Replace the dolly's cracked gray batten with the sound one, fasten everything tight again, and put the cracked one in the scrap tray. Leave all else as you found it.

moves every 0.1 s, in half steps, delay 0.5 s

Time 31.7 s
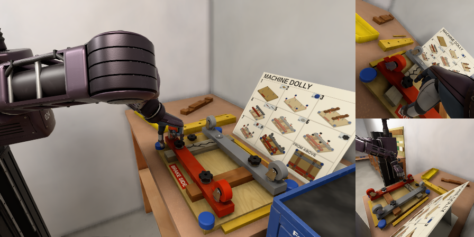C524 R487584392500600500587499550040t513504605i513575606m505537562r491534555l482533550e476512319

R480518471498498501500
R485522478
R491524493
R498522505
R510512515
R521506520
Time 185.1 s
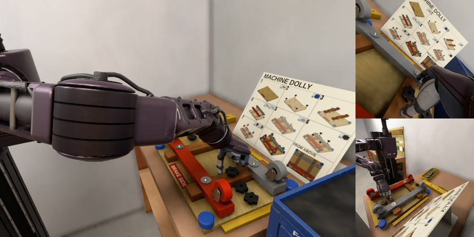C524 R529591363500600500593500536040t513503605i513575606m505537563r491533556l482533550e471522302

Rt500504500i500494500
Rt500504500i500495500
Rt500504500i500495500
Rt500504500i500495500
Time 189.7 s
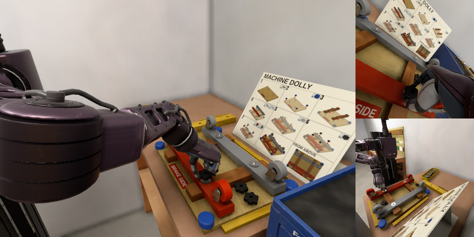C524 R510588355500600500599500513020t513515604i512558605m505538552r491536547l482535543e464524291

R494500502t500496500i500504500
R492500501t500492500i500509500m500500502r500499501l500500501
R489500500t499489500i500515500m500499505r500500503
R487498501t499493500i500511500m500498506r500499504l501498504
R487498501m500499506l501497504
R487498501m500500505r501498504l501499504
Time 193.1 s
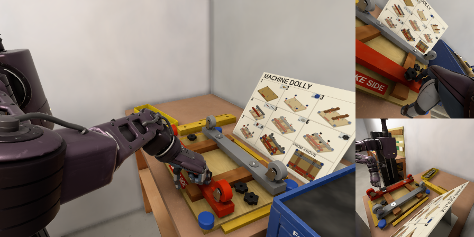C524 R498589349500600500599500512041t512504605i512578605m505536563r492534556l482533550e456526283

R481500419i498506500
R436500463i498499500
R427500523i498494500
R468498571i499494500e545496549
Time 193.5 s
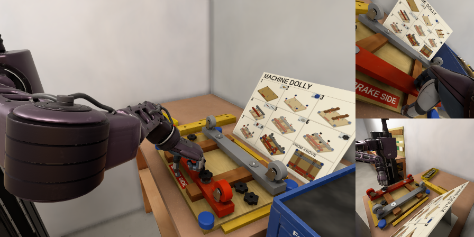C524 R499589360500600500599500513037t512504605i512570605m505536563r492534556l482533550e464526292

R520498582i502495501
R564500537
R579502483i502504500
R556500463i500503500
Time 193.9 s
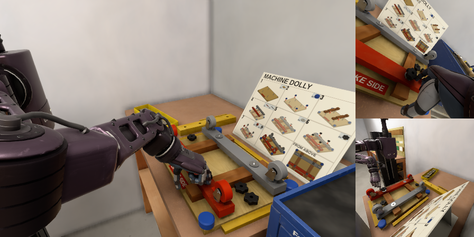C524 R500590348500600500599500512042t512504605i513580605m505536563r492534556l482533550e457526283

Ri498504499
R504498494
hold
hold
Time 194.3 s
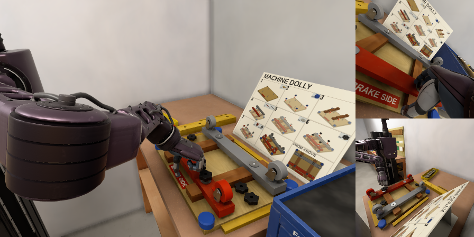C524 R499590360500600500599500512038t512504605i512571606m505536563r492534556l482533550e464526292

hold
hold
R476498471
R451498448
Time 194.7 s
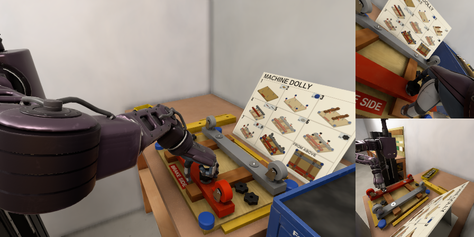C524 R507590355500600500599500512039t512504605i513575605m505536563r492534556l482533550e463525290

R429498472
R426500525i500495501
R468500571i501495501e546498551
R520500582
R565500539
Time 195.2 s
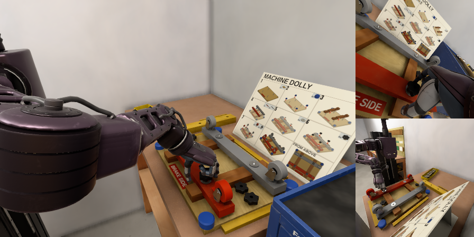C524 R506590354500600500599500513039t512504605i513575605m505536563r492534556l482533550e462525289

R574502479i501503500
R529498432i500502500
R477498421i498503500
R434498464
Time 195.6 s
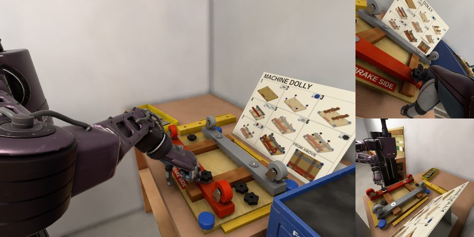C524 R494590354500600500599500512038t512504605i511572605m505536563r492534556l482533550e460526287

R421498518i499494501
R443498540
Ri502496500
Ri501499500
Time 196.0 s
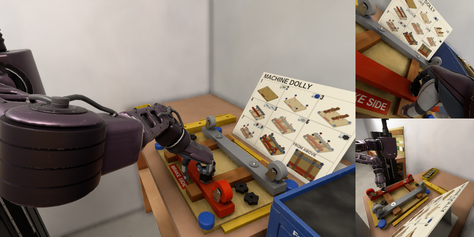C524 R505590355500600500599500513040t512504605i515576605m505536563r492534556l482533550e462525289

Ri500501500
hold
R500498504
R502498510
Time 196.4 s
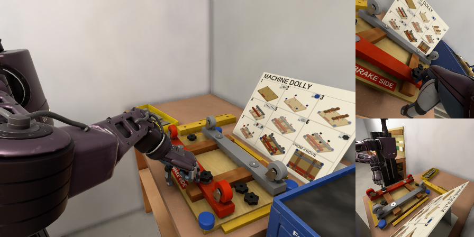C524 R494590351500600500599500512039t512504605i511575605m505536563r492534556l482533550e458527285

R505498513
R505500513
R505500513
R505500513
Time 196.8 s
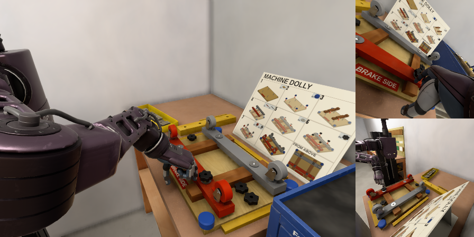C524 R493590353500600500599500512039t512504605i512574606m505536563r492534556l482533550e459527286

R507498512e510490509
R509498512e507494508
R511498511e507494508
R510500509i500503499
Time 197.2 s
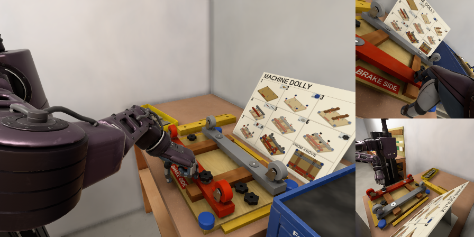C524 R494590355500600500599500512039t512504605i512575606m505536563r492534556l482533550e460527287

R511500506i500504499
R511500506i500506499
R513500506i500508499
R515500505
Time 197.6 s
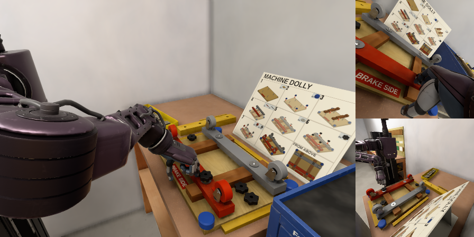C524 R495590357500600500599500513038t512504605i512572606m505536563r492534556l482533550e462526289

R516500502i499509499
R515500500i498508499
R514498499
R514498497
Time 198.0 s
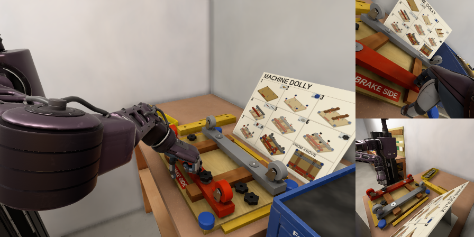C524 R497590358500600500599500513037t512504605i513570605m505536563r492534556l482533550e463526291

R513498495i497505500
R512500493i497503500
R510500494i497501500
R510500492i498499500
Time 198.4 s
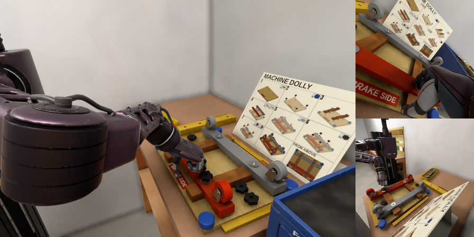C524 R500590359500600500599500513039t512504605i514574605m505536563r492534556l482533550e464526292

R509500490i498497500
R506498489i499496500
R504498490i500496500
R502498488i500495500
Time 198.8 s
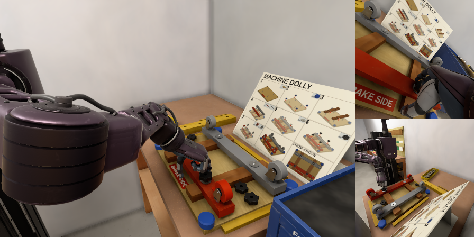C524 R502590358500600500599500513042t512504605i513580605m505536563r492534556l482533550e464525292

R502498488
R499498487i500495500
R497498486i500495500
R495500487i500495500
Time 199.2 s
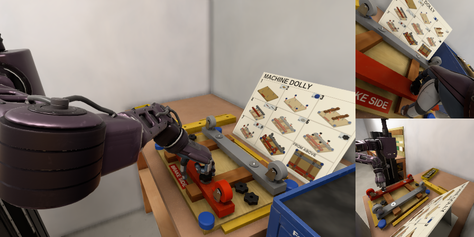C524 R504590357500600500599500513041t512504605i511579605m505536563r492534556l482533550e463525291

R491500488
R489498489i500494501
R487498490
R486498491i500493501
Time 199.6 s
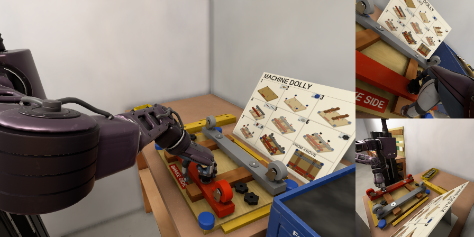C524 R505590355500600500599500513040t512504605i512577605m505536563r492534556l482533550e462525289

R484500493i500492501
R483500496
R481498497i501491501
R480498497i502491500
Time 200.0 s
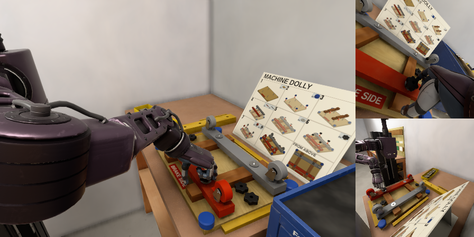C524 R505590352500600500599500512040t512504605i512577605m505536563r492534556l482533550e460526287

R480498499
R482500503
R483500507
R481500507i503496501
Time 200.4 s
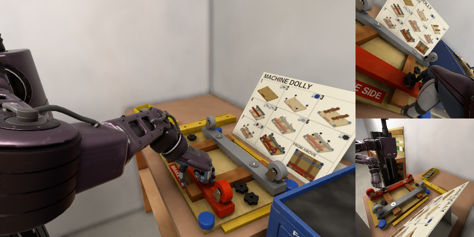C524 R503590350500600500599500512040t512504605i511577605m505536563r492534556l482533550e459526285

R482498509i503497501
R483500511i503499501
R485500512
R485500512i502503500
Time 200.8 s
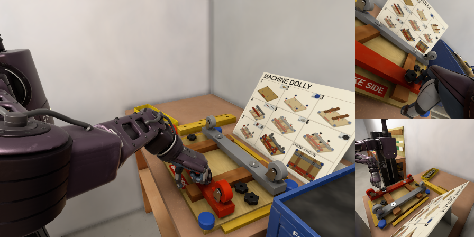C524 R500590349500600500599500512038t512504605i511572605m505536563r492534556l482533550e457526284

R488500513i502504500
R491500514i502505500
R493500516i502505500
R494500517i501506500
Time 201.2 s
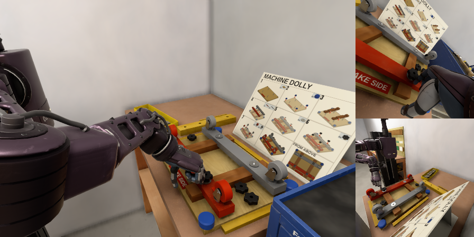C524 R498590350500600500599500512036t512504605i512569606m505536563r492534556l482533550e457526284

R495500519i501506499
R497500519i501507499
R500500517i501507499e511494513
R502500516
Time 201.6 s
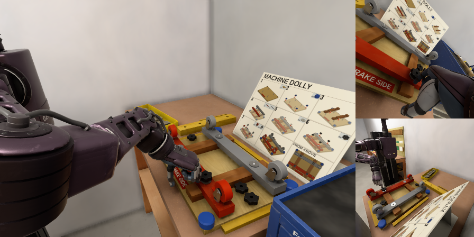C524 R496590351500600500599500512037t512504605i513570606m505536563r492534556l482533550e458526285

R505500517i500508499
R507500517
R510500515i500508499
R511500513i500509499
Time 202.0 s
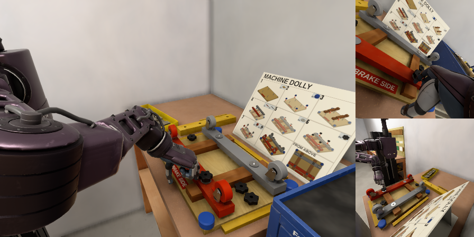C524 R495590353500600500599500512037t512504605i514571606m505536563r492534556l482533550e459527286

R513500510
R514500509i499511499
R516500509i499512499
R518500508i499513499
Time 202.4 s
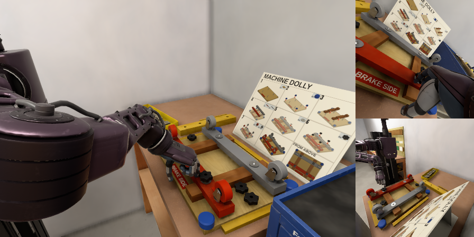C524 R495590356500600500599500512038t512504605i513572605m505536563r492534556l482533550e462526289

R517502504i498511498
R515500500
R514500499i497508498
R514498499i497503499
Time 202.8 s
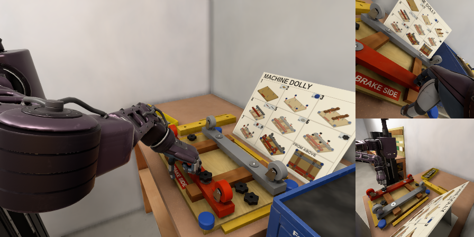C524 R496589358500600500599500512037t512504605i514571605m505536563r492534556l482533550e463526290

R514498499i497502499
Ri497500500
Ri498497500
Ri499496501
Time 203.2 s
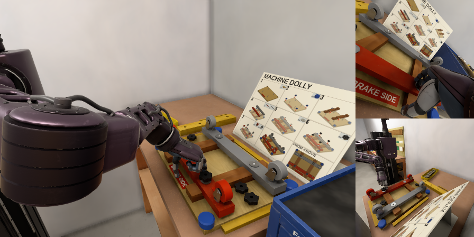C524 R499590359500600500599500513042t512504605i514580605m505536563r492534556l482533550e464526292

Ri499495501
Ri500494501
R500500504i500493501
R504500511
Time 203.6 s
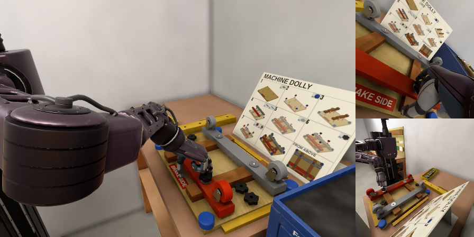C524 R502590358500600500599500513043t512504605i512582604m505536563r492534556l482533550e464526292

R511498511i500493500
R518498497i501494500
R523498482i501499500
R524498473i501502500
R520496479
R515496490
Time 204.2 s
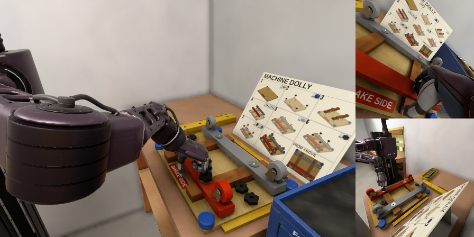C524 R503590359500600500599500513041t512504605i511578605m505536563r492534556l482533550e465526293

R509498501500476500500i500501500
R503500503500434500500e478488472
R498500501500406500500
R497498499500402500500
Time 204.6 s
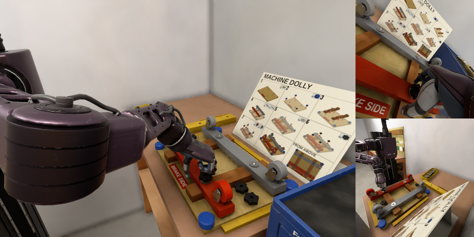C524 R507590357500600500599500512038t512504605i512573605m505536563r492534556l482533550e464526292

R498498501502412499500
R501498502502432499500
R501498502501462497500
hold
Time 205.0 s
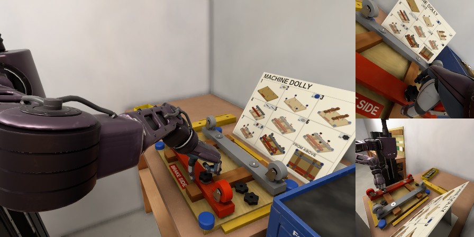C524 R509589356499600500596501529039t512504605i513574605m505536563r492534556l482533550e462525289

hold
hold
hold
hold
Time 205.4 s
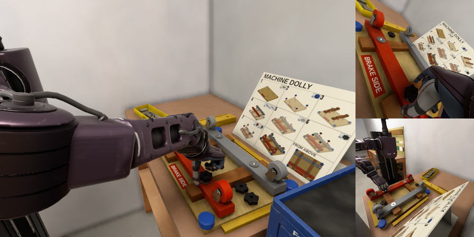C524 R509589356499600500565500576039t512504605i513574605m505536563r492534556l482533550e459522286

hold
Rt500504500i500495500
hold
Ri500495500
Rt500503500i500495500
Rt500503500i500495500
Rt500503500i500495500
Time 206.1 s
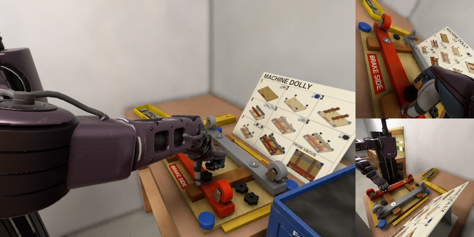C524 R509589356500600500560500580039t512504605i513574605m505536563r492534556l482533550e459522286

Rt500504500i500495500
Rt500504500i500495500
Rt500504500i500495500
Rt500504500i500495500
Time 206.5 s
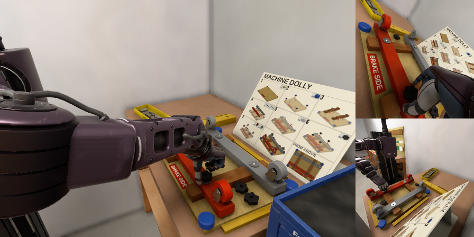C524 R509589356500600500560500580031t512508605i513567605m505536563r492534556l482533550e459522286

Rt500505500i499500500
Rt500501500i500498500
Rt501509499i501490498m500500499r500500499
Rt502517496i503481495m500500497r500500497l501500498
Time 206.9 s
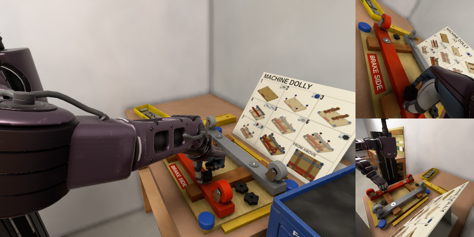C524 R509589356500600500560500580023t512513605i513561605m505536563r492534556l482533550e459522286

Rt502523494i503477492
Rt502522494m500500497
R496498501500512500500t502523494i504477492m500500497r500500498l501500498
R498498501500530500500i504477492r500500498e498490501
R498498501500548500500m500500497r500500498l500500498
R496498501500554500500
R498498501500558500500t506523494m500500497r500500498l500500498
R498498501500558500500
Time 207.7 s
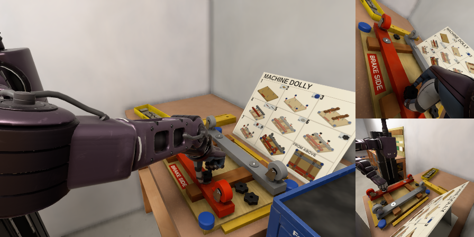C524 R509589356500600500560500580019t512516604i512559605m505536559r492533553l482533548e459522286

R498498501500558500500
R497498499500558500500t509523494m500501499r500501498l500501499
R497498499500550500500
R497498499500536500500t511523494m500501499l500501499
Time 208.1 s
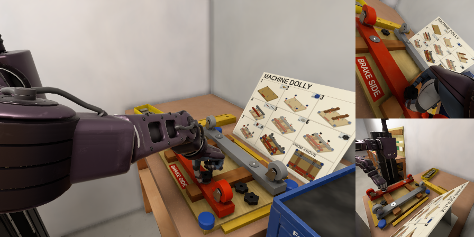C524 R509589356500600500578500563018t509517604i513559605m505536556r492533551l482533546e459522286

R498498501500496500500
R496498501
Rt511524493r499501499l500501499
hold
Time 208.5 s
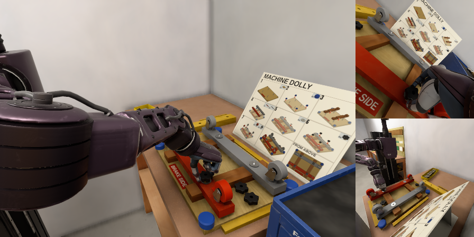C524 R509589356500600500595500530018t507517604i514559605m505537554r492534549l482533544e462523289

R496498501500502500500
Rt507520495i502480494r500501500
Rt503508499i500492498
R496496501t500499500i500501500r500499500
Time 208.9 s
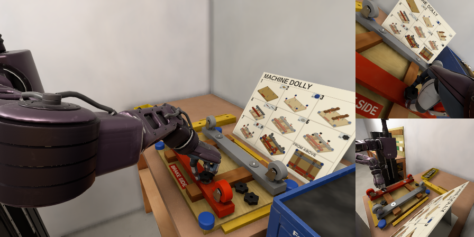C524 R509589356500600500598500522019t510516604i513559605m505538553r492534548l482534543e462524290

R496494501t500497500i500502500r500499500
R498492501t501495500i501504500
R503480501500498500500t502489500i500511500m500499503r500500502l500499501
R508468503500496500500t502492500m500499506r500499505l501498505
R531464507500494500500t501496500i499506500m500499506r500499504l500499503
R557470514500492500500m500500505l500499502
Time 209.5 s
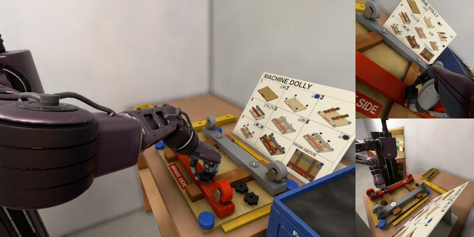C524 R509589356500600500597500524020t510516604i513560605m505538553r491535547l482535542e462524290

R585480513500488500500m500500504r500501503l500499503e524484533
R599492510499486498500e530488542
R586498494499488498500r500501503l501500503
R561502480499492498500r500500502
